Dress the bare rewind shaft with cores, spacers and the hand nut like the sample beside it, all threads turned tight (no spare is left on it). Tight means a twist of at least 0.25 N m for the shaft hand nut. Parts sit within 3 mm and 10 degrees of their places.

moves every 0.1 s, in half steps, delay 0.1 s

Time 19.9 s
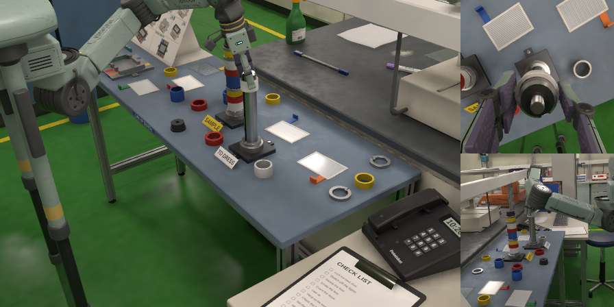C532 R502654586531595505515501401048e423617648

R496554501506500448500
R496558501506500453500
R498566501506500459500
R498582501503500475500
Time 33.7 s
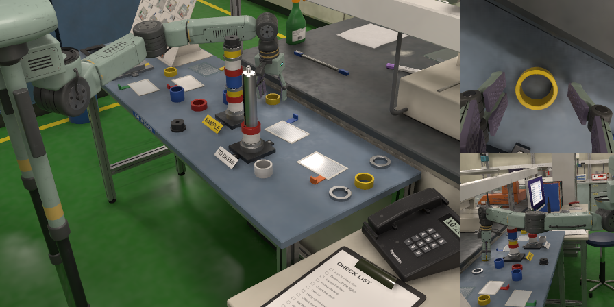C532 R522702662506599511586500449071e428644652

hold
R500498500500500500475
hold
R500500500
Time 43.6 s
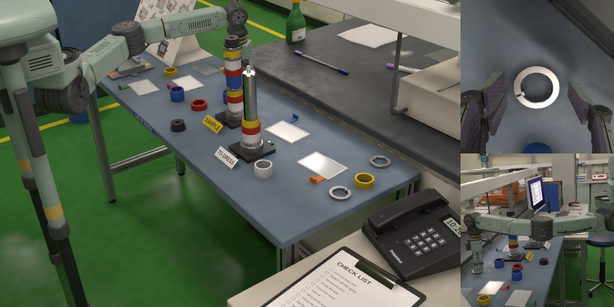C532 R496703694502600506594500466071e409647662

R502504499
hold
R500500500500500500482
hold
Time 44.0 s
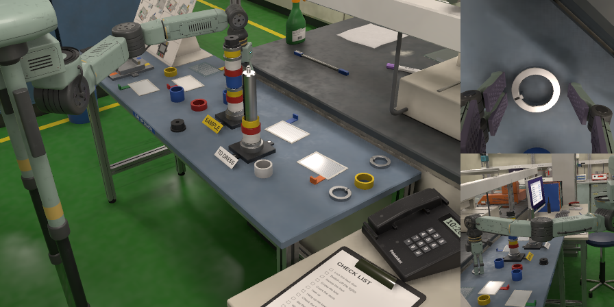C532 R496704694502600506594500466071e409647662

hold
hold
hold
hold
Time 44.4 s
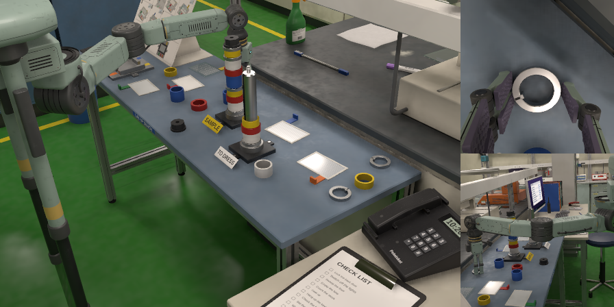C532 R496704694502600506594500466055e409647662

hold
hold
R501476497
R502450493500498500500
R507424474498494501500
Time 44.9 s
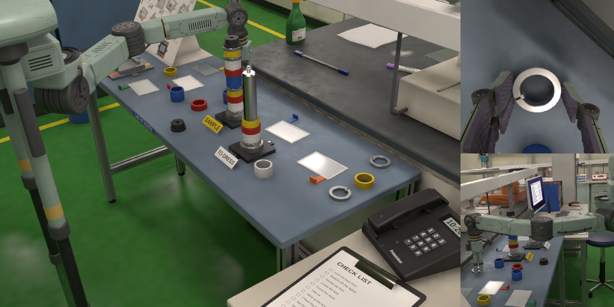C532 R497699694502600506594500467055e409645662

R513414455496488501500
R518406440498486501500
R519406431496484501500
R521406426496484501500
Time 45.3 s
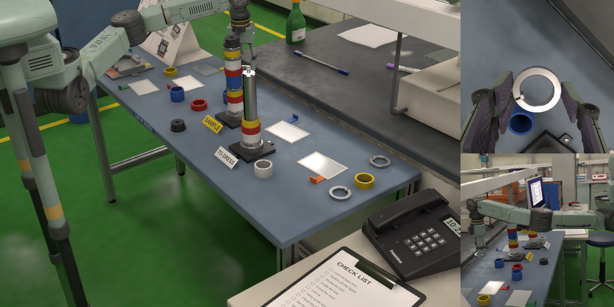C532 R499682684501600505597500475055e411637660

R522406423496484501500e529460476
R523410421496486501500
R525416420496488501500
R529420414498490501500
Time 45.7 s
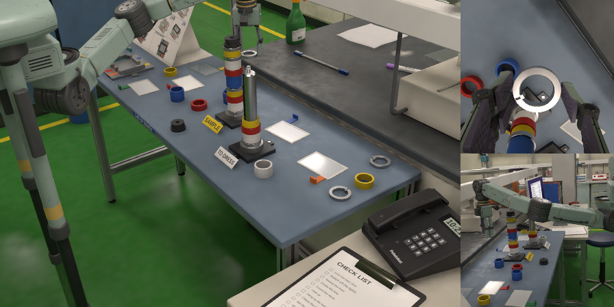C532 R505662667500600502599500486055e417628655

R532422411498492501500
R534428408498492501500
R533430406497494499500
R535430406497494499500
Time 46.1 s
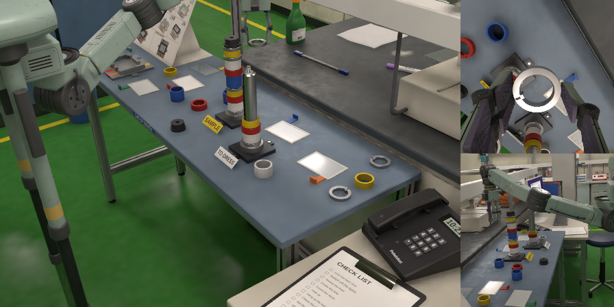C532 R512646647500600501600500492055e426619646

R533432406498494501500
R527438402500494500500
R516448396500492500500
R497466390500488500500
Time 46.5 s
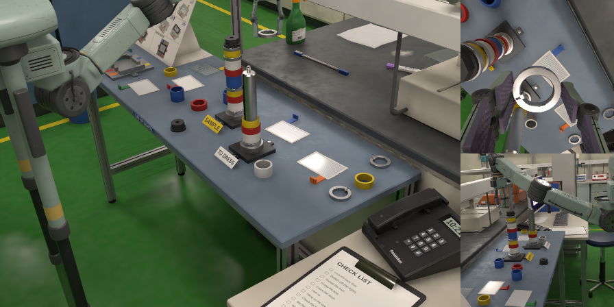C532 R518630623500600500600500498055e438609630

R477488389500484500500e492482495
R458510390497482499500
R446522398498480501500
R449526410498482501500
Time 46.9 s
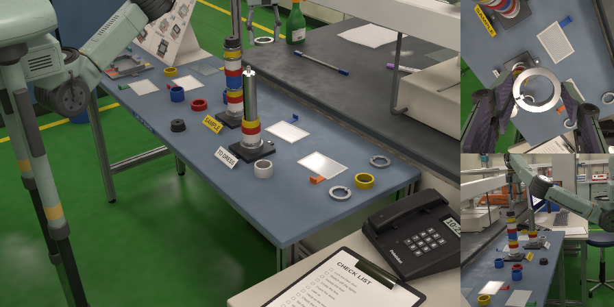C532 R512630602501600501600499509055e436607631

R453524422498484501500
R467518446498488501500
R479512467498492501500
R488508481
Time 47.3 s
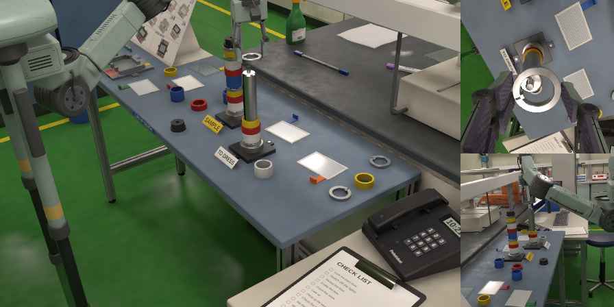C532 R504634587500600501598499520055e433606633

R494504489
R496502495
hold
hold
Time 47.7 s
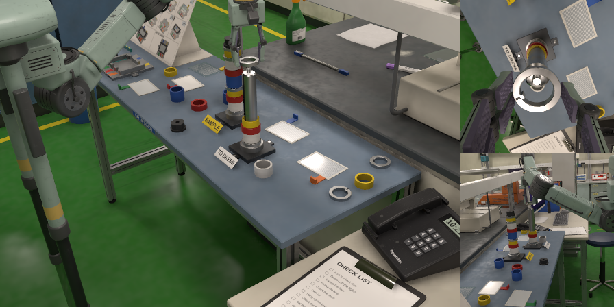C532 R502635585500600500598500521055e433606633

hold
R501516502505500502500
R501530504511500502500
R501534504
R499528503504500500500
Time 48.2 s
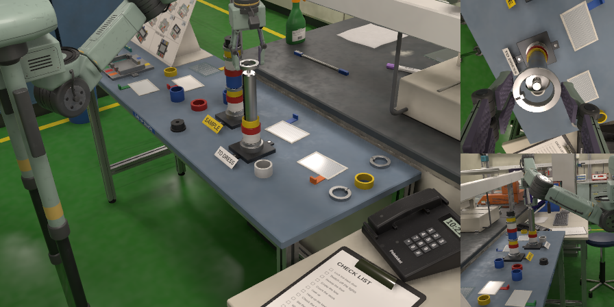C532 R503639586499600504598500521055e434607633

R499528503
R500530500504500500500
R501534497517500504500
R502540495533500507500
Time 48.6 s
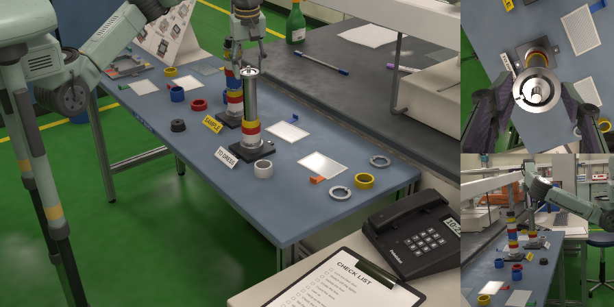C532 R502645586499600507598500521055e434609634

R502542493544500509500
R502546493548500509500
R502546495548500509500
R502546495548500509500e539494429
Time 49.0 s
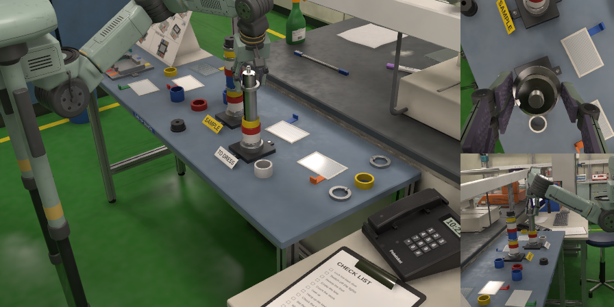C532 R503655585491591540598500521055e444607620

R502550495548500509500e534488421
R502554495541500508500e529490425
R501562497e519506465
R502570499497502499500
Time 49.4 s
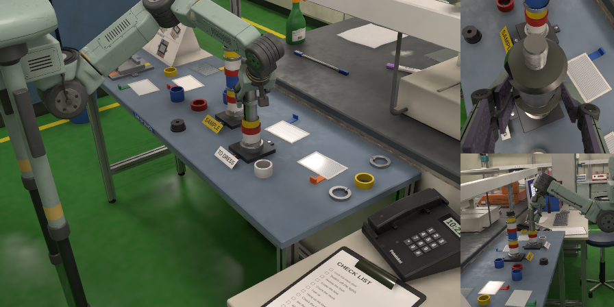C532 R503665584485574566598501521055e449605608

R500558500490502497500
R500536500495500498517
R500516500
hold
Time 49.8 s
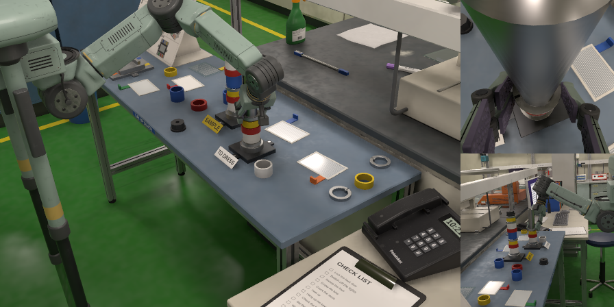C532 R503677584486575565598500521058e452609609

R500500500
hold
hold
hold
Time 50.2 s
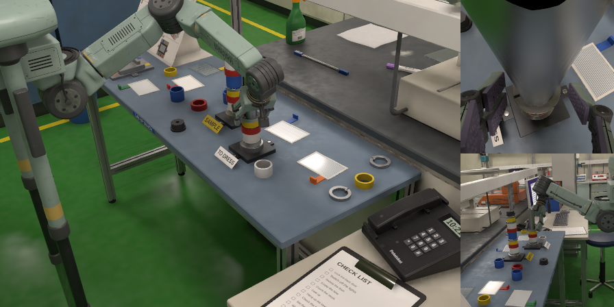C532 R503677584487575565598500521072e451609609

hold
R503484486493500498500
R506466470484500498500
R508442459477500496500
R510424458470500494500
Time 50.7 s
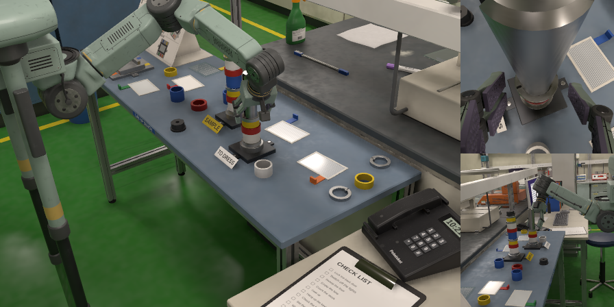C532 R504672580488580559598500521072e451608609

R506404472463502493500e472482534
R499386492459504492500e462484553
R493386515457504493500e452480559
R486392531459502492500e446478559
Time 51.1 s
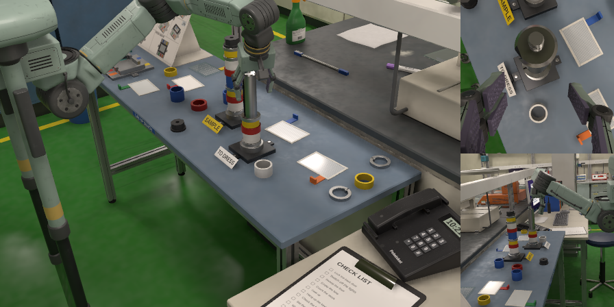C532 R505650575494594534598500519072e445603615

R475414559468502495500
R464434586475502497500
R456464603485502499500
R453482612491502499500
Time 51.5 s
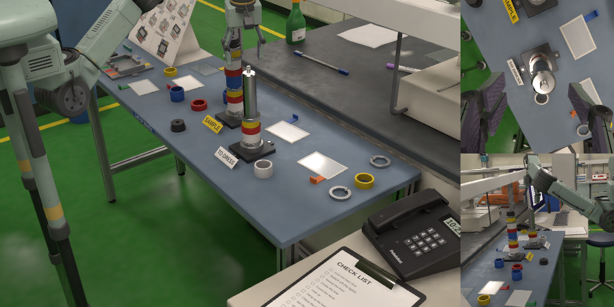C532 R498633589498599512599500517072e431600629

R452490610496502500500
R451490613496502501500
R451490613496502501500
R452492610496502501500
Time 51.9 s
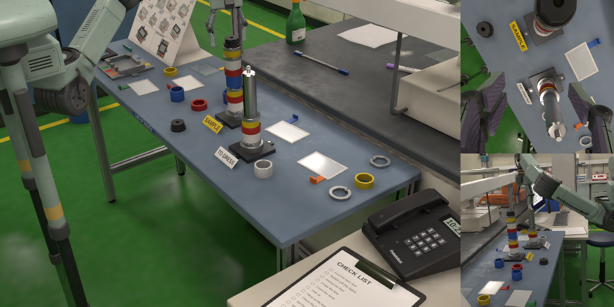C532 R486630616500600507599499515072e411604647

R451492613496502501500e426508537
R454490610496502500500e432504528
R453490612496502500500
R454498610496502501500
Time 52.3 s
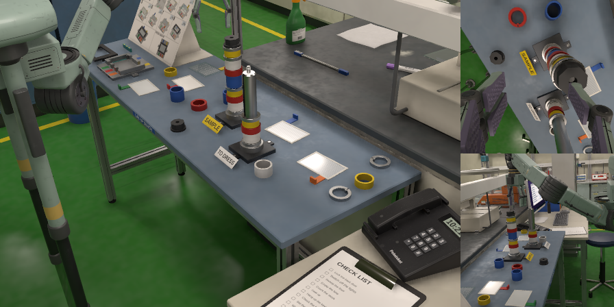C532 R477628637500600503599499514072e399606653

R466522607496502501500
R479548598
R503582570498502501500
R524604540e496542519
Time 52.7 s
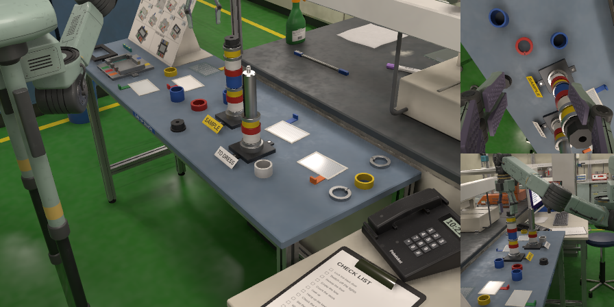C532 R470635659500600500599500512072e390612658

R536614523e501540515
R538616516502502499500
R538614511
R538614509
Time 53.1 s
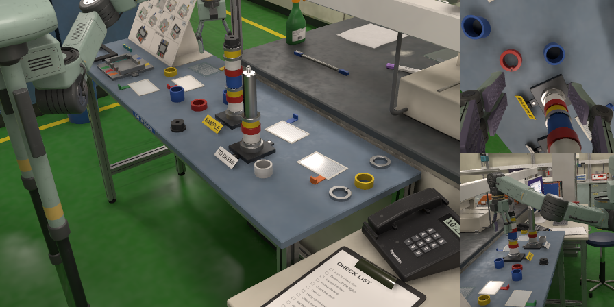C532 R478660664500600500599500511072e390622662

R538610509500502500500
R536602510
R527578509
R517554504501500497500
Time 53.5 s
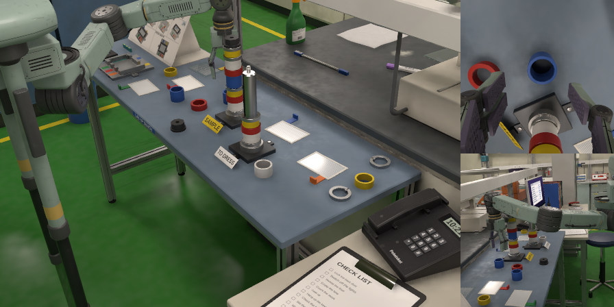C532 R485683666499600500600501510072e396634664

R508526503
R503508501
hold
hold
hold
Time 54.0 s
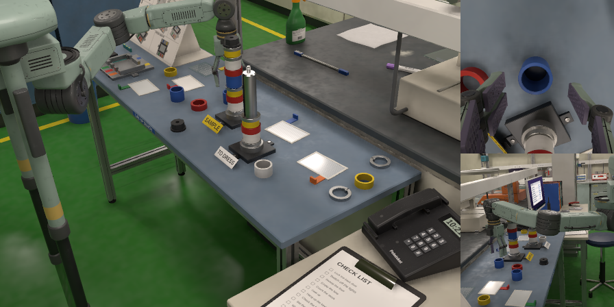C532 R487688667500600500600500510072e397638665

hold
hold
R498498501
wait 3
R499518498
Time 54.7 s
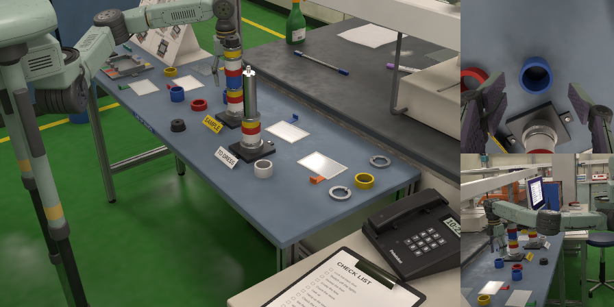C532 R487688667500600500600500510072e397637665

R497536499
R497548499
R500552500
R500542500
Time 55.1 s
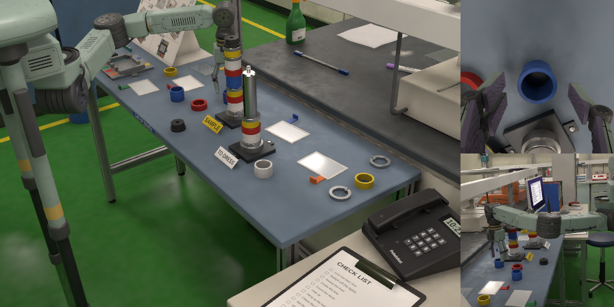C532 R486696667500600500600500510072e396640665

R500526500
R500512500
hold
hold
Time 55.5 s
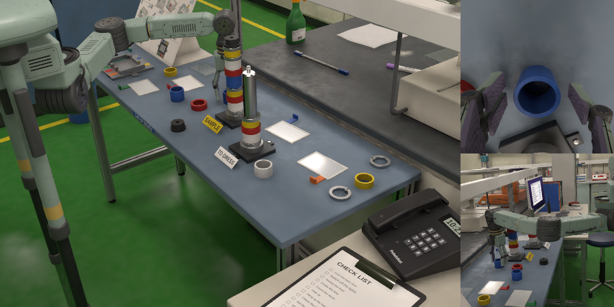C532 R487701667500600500600500510072e396644666

R500500500500500500474
hold
hold
hold
hold
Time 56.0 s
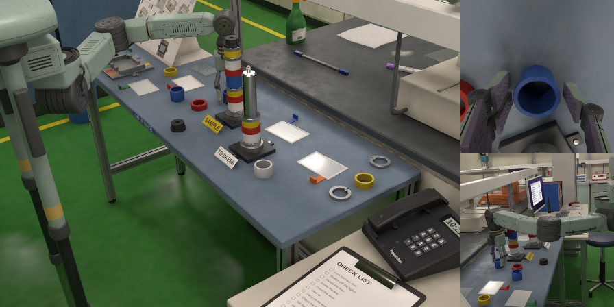C532 R487701667500600500600500510052e396644666

hold
hold
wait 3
R500476500
R504448500
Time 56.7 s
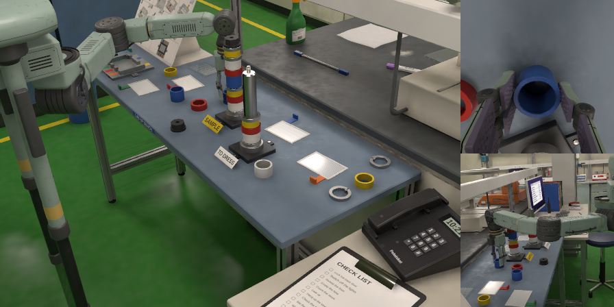C532 R486700667500600500600500510048e396644666

R523424504500502500500
R543412507
R558402495
R560400477
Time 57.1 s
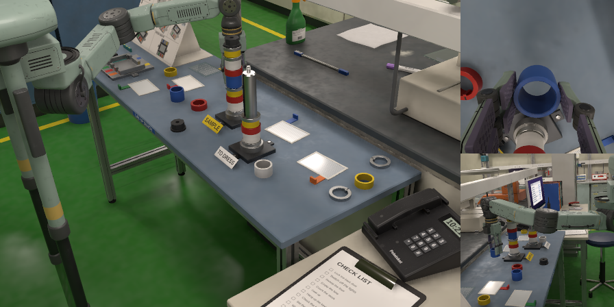C532 R493683668500600500600500509048e401636663

R557400459
R555402447500502500500
R551406442
R549406438
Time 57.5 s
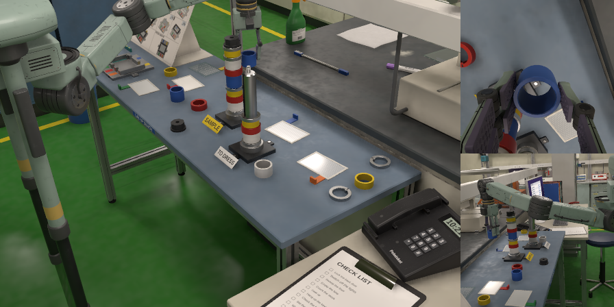C532 R505662659500600499600500508048e416626655

R546408440
R546408435
R536418426
R525428414
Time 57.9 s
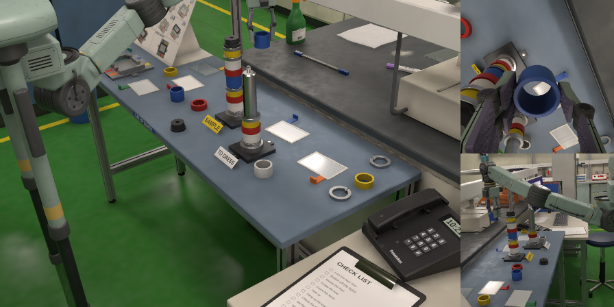C532 R516640642500600499600500508048e433613638

R505448400
R485468388500502500500
R470486387
R462496384500502500500
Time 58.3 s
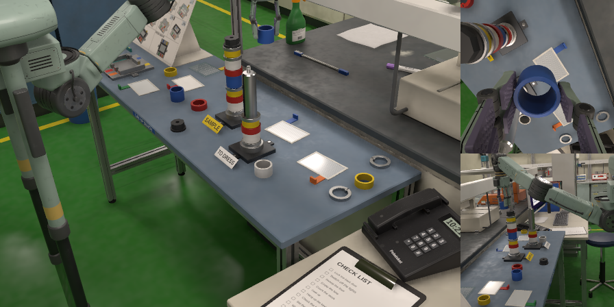C532 R515632622500600500600500507048e434609634

R460502383
R458502385
R463500396498502501500
R467500414
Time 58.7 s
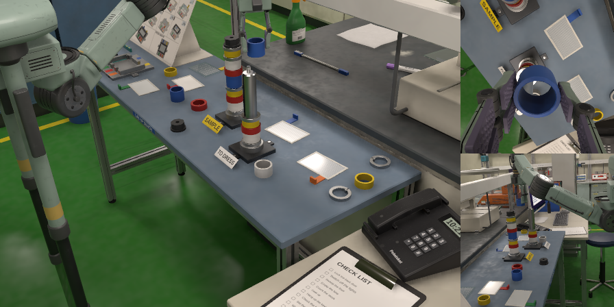C532 R506631595500600501600500506048e432606633

R476502436
R486502458
R493502477
R495502487
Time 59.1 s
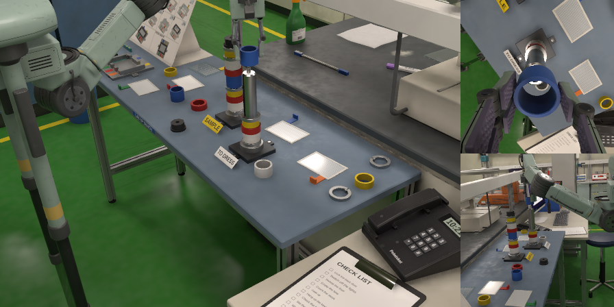C532 R503632585500600501600500506048e433605632

hold
R499500498
hold
hold
R498516507
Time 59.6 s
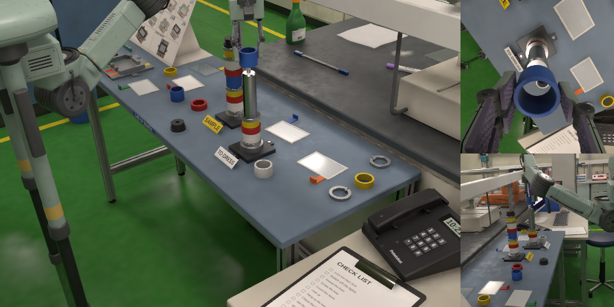C532 R502632584500600500600500506048e433605631

R499532513
R500536511
R501530504
R500530500
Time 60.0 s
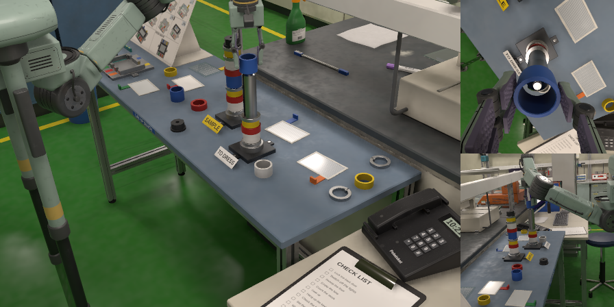C532 R502638586500600500600500506048e433608635

R500536500504500500500
R500544500520500501500
R501550497535500502500
R500554496546500502500
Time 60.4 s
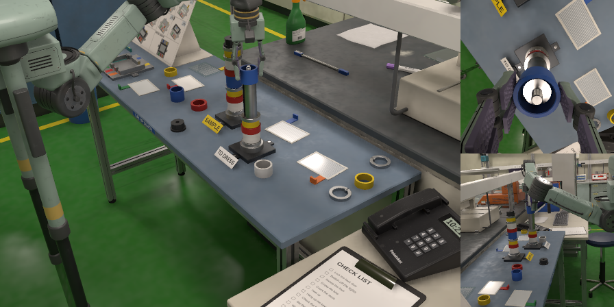C532 R502648586499599514600500506048e435608633

R500558496550500502500
R499558498552500502500
R499558498552500502500
R499554498548500501500
